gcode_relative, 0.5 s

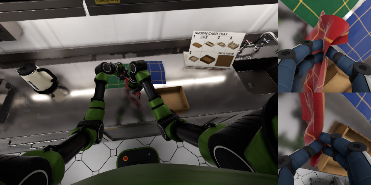R 541 -72 167, 18 -25 -95, 55 -78 31, 0, tips 0 -11 143, 12 0 146, -12 1 146. L 667 16 167, 18 -25 -95, 55 -78 31, 0, tips 0 8 146, 12 -9 147, -12 -6 147. Base. Camera 100 -9 928, 48 -7 -88, -15 -99 0

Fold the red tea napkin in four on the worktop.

T1 G91 G1 X-13.6 Y12.6 Z0.0 A0.3 B0.2 C0.0 S0.0
T2 G91 G1 X-13.6 Y12.1 Z-0.7 A0.0 B0.6 C-0.6 S0.0
